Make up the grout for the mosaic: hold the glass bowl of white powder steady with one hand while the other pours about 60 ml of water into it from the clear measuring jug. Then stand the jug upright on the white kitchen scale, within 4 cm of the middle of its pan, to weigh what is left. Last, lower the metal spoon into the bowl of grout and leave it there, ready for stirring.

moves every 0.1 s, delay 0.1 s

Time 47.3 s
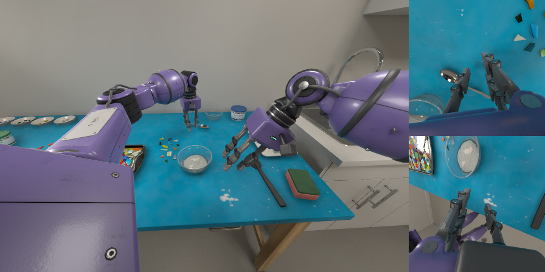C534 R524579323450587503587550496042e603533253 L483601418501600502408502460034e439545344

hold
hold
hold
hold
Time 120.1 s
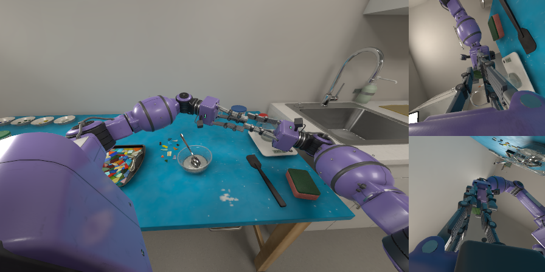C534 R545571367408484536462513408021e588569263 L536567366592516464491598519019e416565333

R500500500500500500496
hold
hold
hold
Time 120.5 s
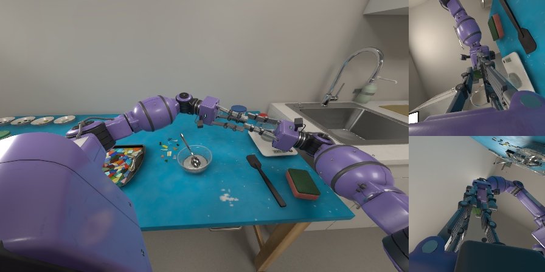C534 R545571367408484536462513408021e588569263 L536567366592516464491598519019e416565333

hold
hold
hold
hold
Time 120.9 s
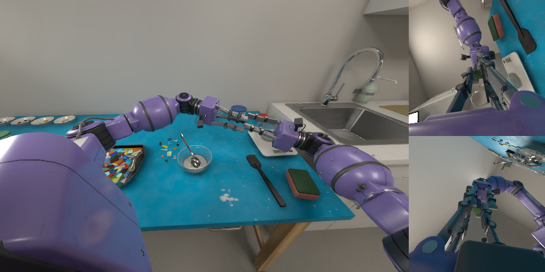C534 R545571367408484536462513408021e588569263 L536567366592516464491598519019e416565333

L500500500499500500510
L500500500499500500508
hold
hold
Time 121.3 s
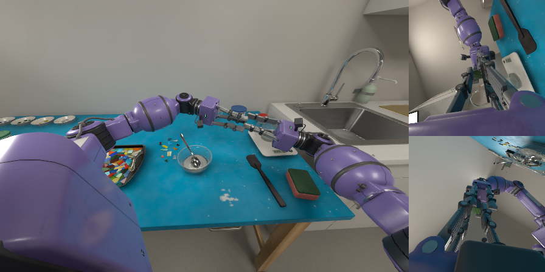C534 R545571367408484536462513408021e588569263 L536567366592515464491598518021e416565333

R500500500
hold
hold
hold
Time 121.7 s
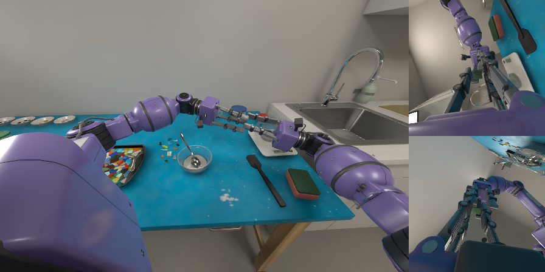C534 R545571367408484536462513408021e588569263 L536567366592515464491598518027e416565333

L499499501
L497499501e500504499
L494499502e499506498
L491499504e499509497
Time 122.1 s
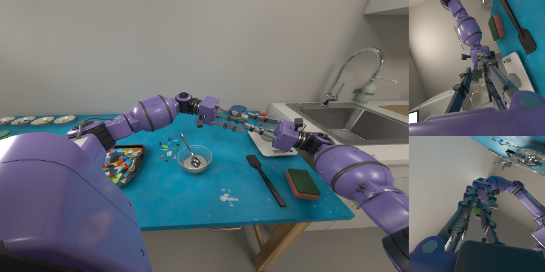C534 R545571367408484536462513408021e588569263 L536567366592515464491598518027e416566332

L487498506e499511496
L482497507e497511495
L480497507e497511495
L483498506e498509496
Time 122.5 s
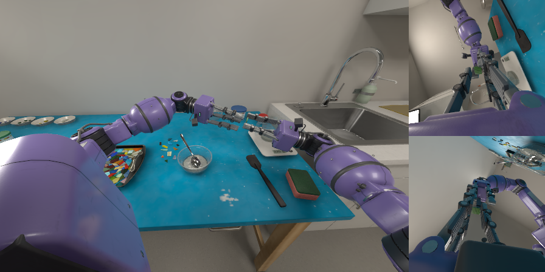C534 R545571367408484536462513408021e587569263 L530566368592515464491598518027e415570331

L489498504e500506498
hold
hold
hold
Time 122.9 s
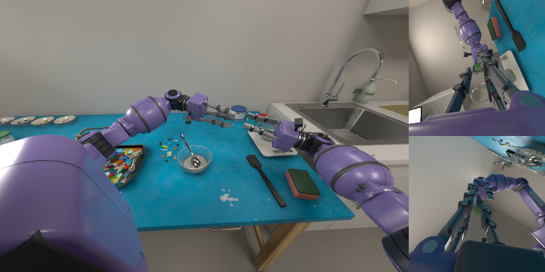C534 R545571367408484536462513408021e588569263 L525565370592515464491598518027e415573329

hold
hold
hold
hold
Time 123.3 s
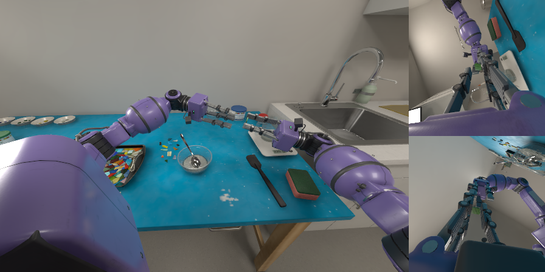C534 R545571367408484536462513408021e588569263 L525565370592515464491598518027e415573329

hold
hold
hold
hold
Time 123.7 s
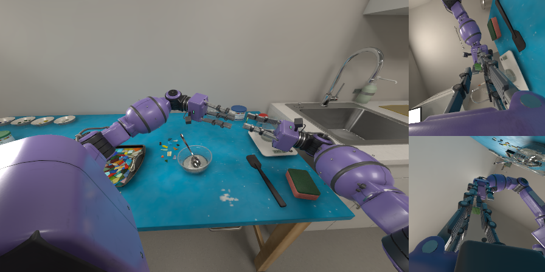C534 R545571367408484536462513408021e587569263 L525565370592515464491598518027e415573329

hold
hold
hold
hold
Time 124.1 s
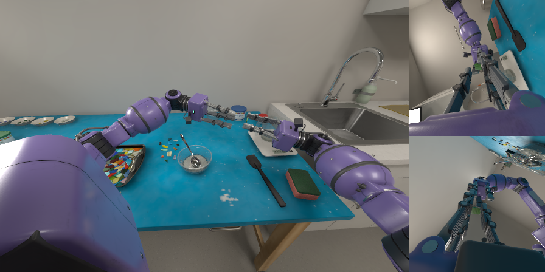C534 R545571367408484536462513408021e587569263 L525565370592515464491598518027e415573329

hold
hold
hold
hold
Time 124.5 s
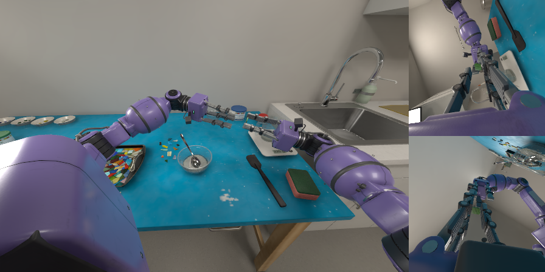C534 R545571367408484536462513408021e587569263 L525565370592515464491598518027e415573329

hold
hold
hold
hold
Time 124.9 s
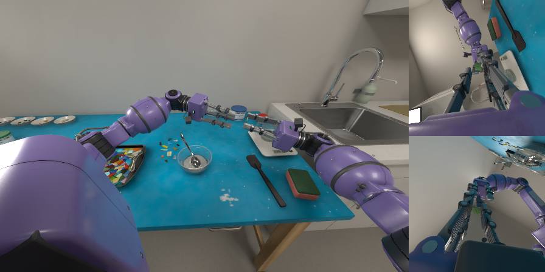C534 R545571367408484536462513408021e587569263 L525565370592515464491598518027e415573329

hold
hold
hold
hold
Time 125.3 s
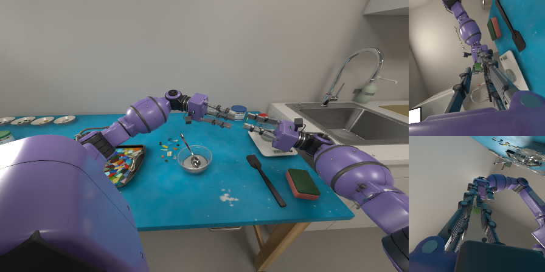C534 R545571367408484536462513408021e587569263 L525565370592515464491598518027e415573329

hold
hold
hold
hold
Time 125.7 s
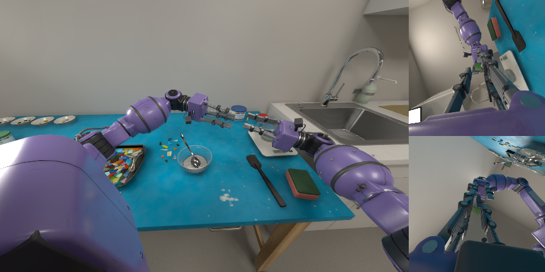C534 R545571367408484536462513408021e587569263 L525565370592515464491598518027e415573329

hold
hold
R499501499499500498500 L497500502501500502500
R498502499498500495500 L493500505502500505500e500495502
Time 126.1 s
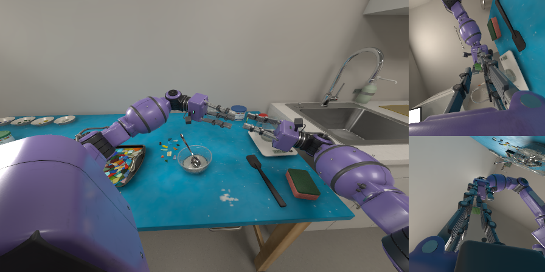C534 R545571367408484536462513408021e587569263 L525565370592515464491598518027e415573329

R498502498496501492500 L488500508503500508500e500492503
R497503496495501489500 L485500511504499511500e498481505
R496505494493501486500 L481499513506499515500e495470505
R495505494492502484500 L478499515506499517500e496464506
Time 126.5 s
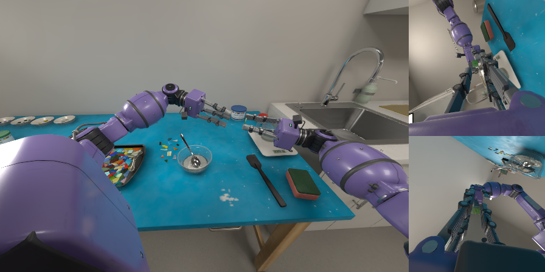C534 R544572366407497537463513408021e593566259 L520565374590527466479595522027e414568330

R494505494492502483500 L477499516506499518500
R494506494491502483500 L477500516506500518500
R495506494491502483500 L478501516506500518500
R495505494491501483500 L480502515507499518500
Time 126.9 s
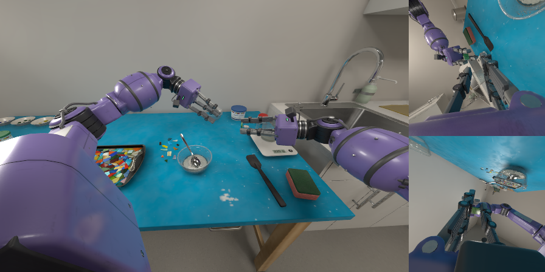C534 R541574363411524538463510408021e600554256 L510565380580553470455584530027e413552333

R495505494491501483500 L484504514507499518500
R495505494492502483500 L487507513506499517500
R495505494492501483500e494461504 L491509512506499517500
R494505494491501483500e489460507 L492510511507499518500
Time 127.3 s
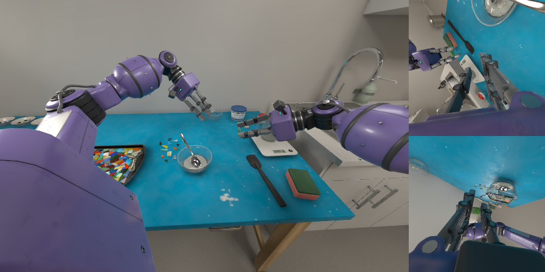C534 R539577361422551536463508407021e601539256 L503567387563574477435567536027e416542335

R494505495491502483500e486463509 L493510511507499518500e514491508
R494507494491502483500e482466510 L493510510506499518500e517495508
R495509495491501483500 L493509511506499518500e517498508
R495513496491501483500 L493510511507499517500
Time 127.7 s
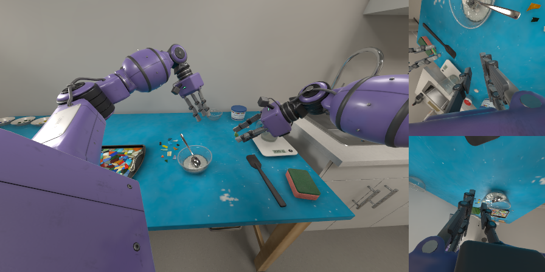C534 R537579358438573529462505408021e596523259 L499571391540590485419543541027e423539338

R494516497491502483500 L493511511507500517500
R494516497492502483500 L493510511506499517500
R494517497492502483500 L495509509505499516500
R493518497491502483500 L495507508505500513500
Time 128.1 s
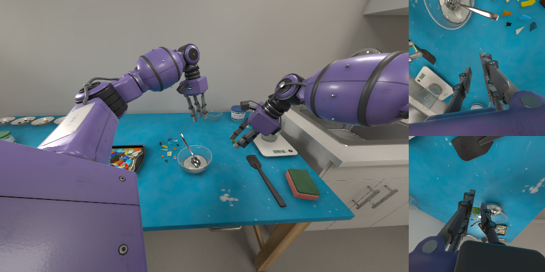C534 R534586357460589520461502408021e584514266 L496576396516599494411517542027e431540342

R493518498491502483500 L496505506504500509500
R493518498492501483500 L497503503502500506500
R494518497493501485500 L499501501501500503500
R495519497494501487500
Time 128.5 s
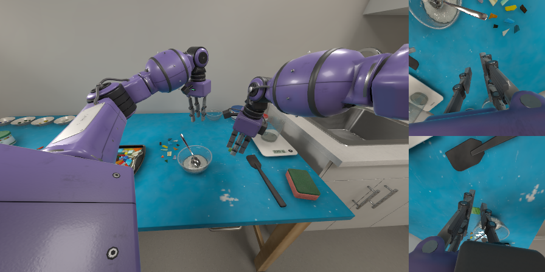C534 R531594355484598508459501409021e568512274 L494578399501600500409501543027e436541343

R497519498495501490500 L500500500
R497520499497501493500
R499519500
R500516500e496506503 L501500500
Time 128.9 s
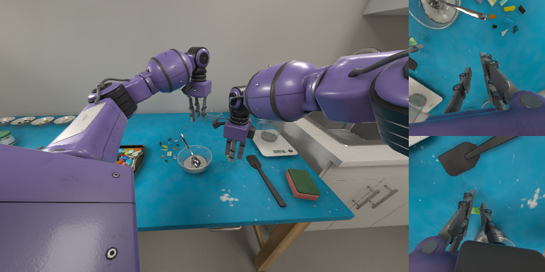C534 R530603354500600500457500410021e557516279 L494578399500600500409500542027e436541343

R501512500
R500508500
R500505500
R500503500
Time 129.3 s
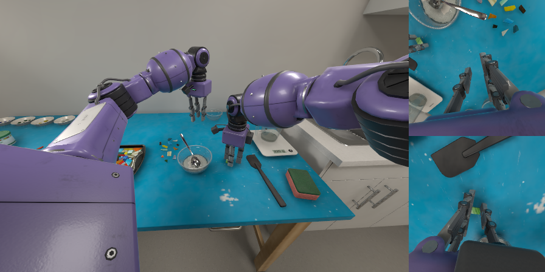C534 R530608354500600500457500410021e556518279 L495578399500600500409500543027e436541344

L500500500
hold
hold
R500500500500500500510
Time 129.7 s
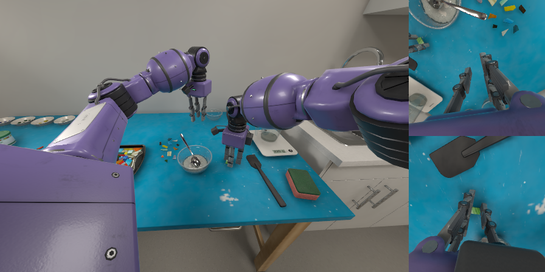C534 R530609354500600500457500410021e556518280 L495578399500600500409500543027e436541344

R500500500500500500509
hold
hold
hold
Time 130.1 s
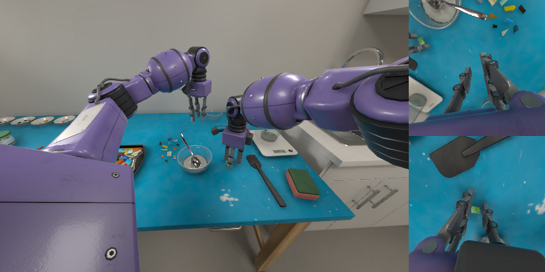C534 R530609354500600500457501410031e556518280 L495578399500600500409500543027e436541344

hold
hold
hold
hold
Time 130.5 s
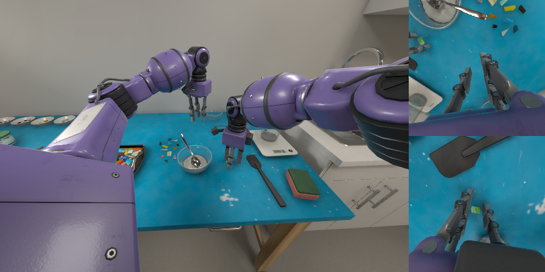C534 R530609354500600500457500410030e556518280 L495578399500600500409500543027e436541344

hold
hold
hold
hold
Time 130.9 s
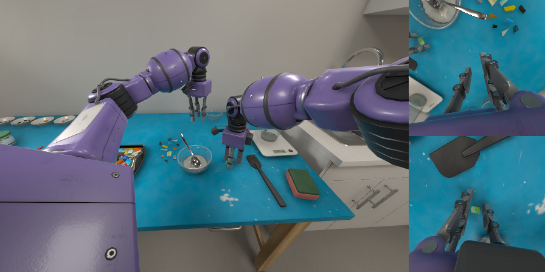C534 R530609354500600500457500410030e556518280 L495578399500600500409500543027e436541344

hold
hold
hold
hold
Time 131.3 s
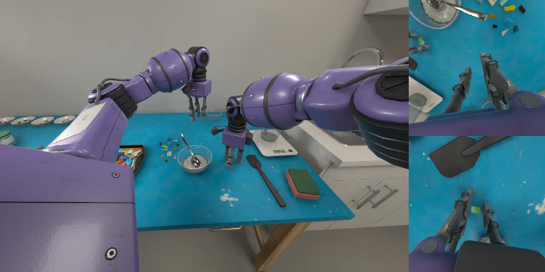C534 R530609354500600500457500410030e556518280 L495578399500600500409500543027e436541344

hold
hold
hold
hold
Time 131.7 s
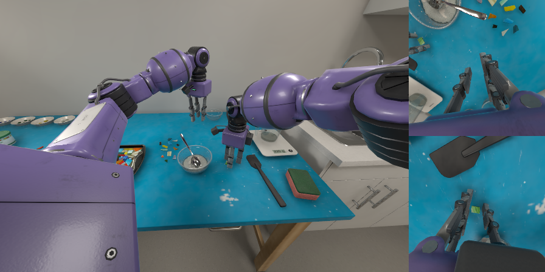C534 R530609354500600500457500410030e556518280 L495578399500600500409500543027e436541344

hold
hold
hold
hold
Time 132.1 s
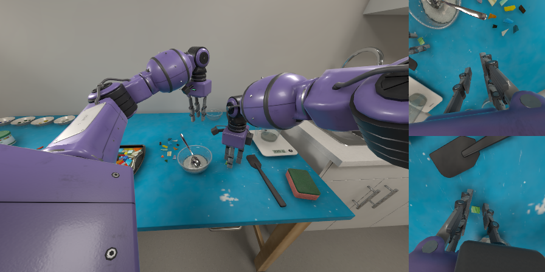C534 R530609354500600500457500410030e556518280 L495578399500600500409500543027e436541344

hold
hold
hold
hold
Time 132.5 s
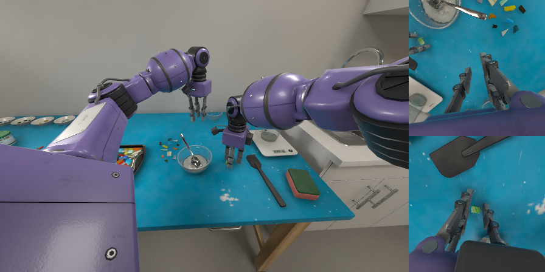C534 R530609354500600500457500410030e556518280 L495578399500600500409500543027e436541344

hold
hold
hold
hold
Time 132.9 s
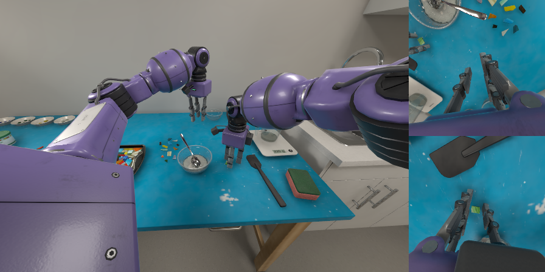C534 R530609354500600500457500410030e556518280 L495578399500600500409500543027e436541344

hold
hold
hold
hold
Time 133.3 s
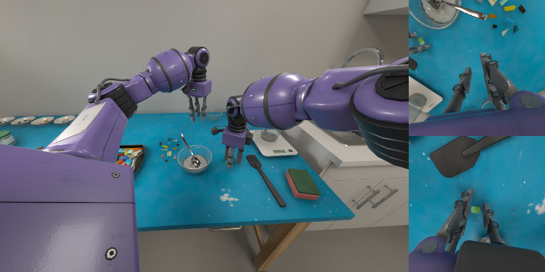C534 R530609354500600500457500410030e556518280 L495578399500600500409500543027e436541344

hold
R500496500
R500491500
R501483499
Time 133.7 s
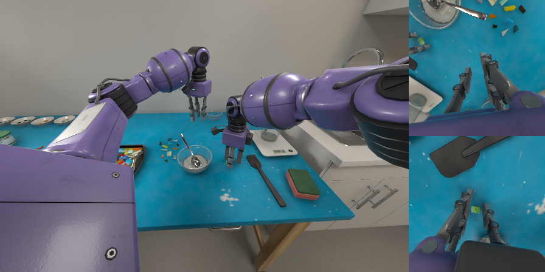C534 R530608354500600500457500410030e556518279 L495578399500600500409500543027e436541344

R503478497 L500500499
R507474491 L504501495
R513474484499500500510 L509503489
R522475476 L517506480
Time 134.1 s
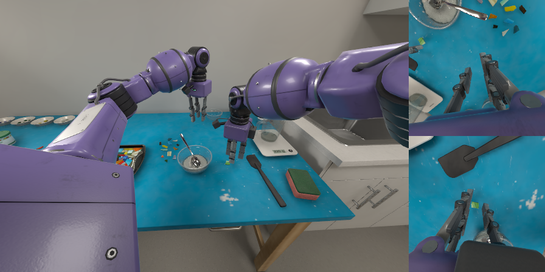C534 R531599353500600501457501410030e559511277 L495578398500600500409500542027e436541343

R528478470 L524507473500499500500
R532480466e532469470 L530509466e502497502
R534482464e531471468 L534510460e505497503
R534482462e531475466 L535510458e511505503
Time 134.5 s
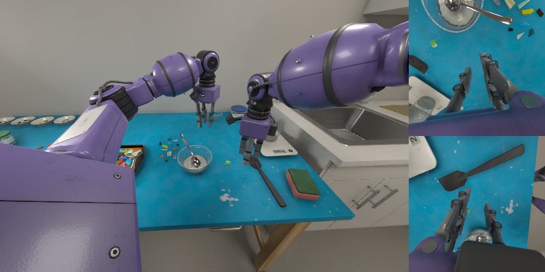C534 R542589340500600501457501410040e571499266 L505581387500600501409499542027e436541343

R534482462e536484464 L535511459499499500500e514510505
R535483463e538491462 L534513461
R534483464e537497462 L531515464
R530484468e533501464 L524519472
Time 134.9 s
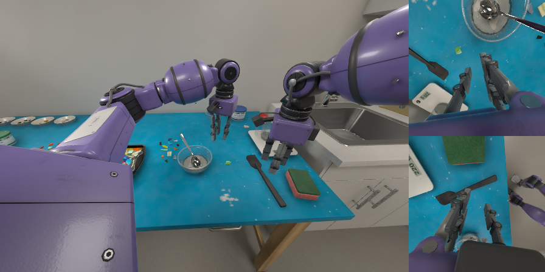C534 R558582324500600501457501410040e587491250 L520586369499600500409499541027e442545345

R525487473e524500470 L517523480
R518491481e514497478 L509527489
R511494488 L504529496
R506498494 L500526499
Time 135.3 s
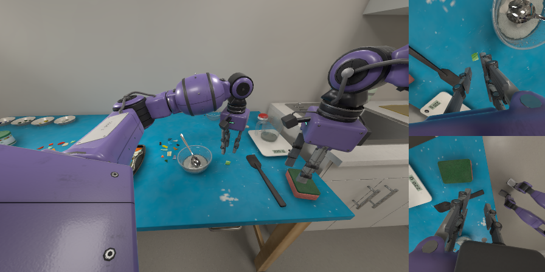C534 R568576312500600501457501410040e598490237 L528596360499600500409499541027e447551346

L499521500
L500513500
L500508500
hold
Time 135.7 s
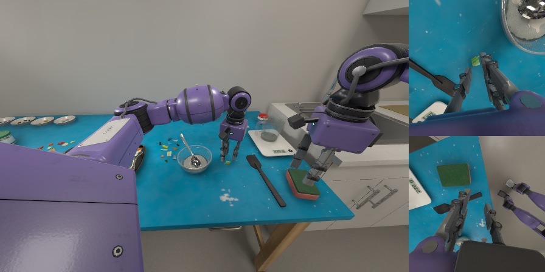C534 R570575311500600500457500410040e599490235 L528605359499600500409499541027e446555346

hold
hold
hold
hold
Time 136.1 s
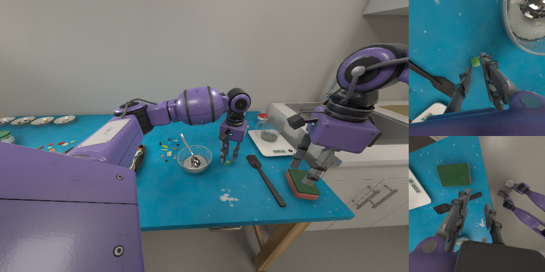C534 R570575311500600500457500410040e598490235 L528606359499600500409500541027e446555345

hold
L500502501
L500504501500501500500
L500505500500502500500
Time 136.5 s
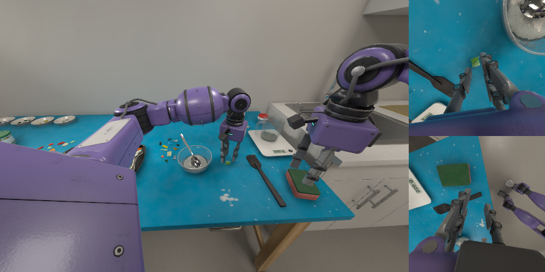C534 R570575311500600500457500410040e598490235 L528606360499600500409500541027e446555345

L500505500
L500505500
L500505500
L500505500
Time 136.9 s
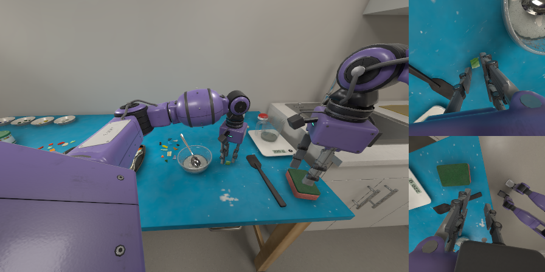C534 R570575311500600500457500410040e598490235 L528608360499600500409500542027e446556345

L500505500
L500500500
hold
hold
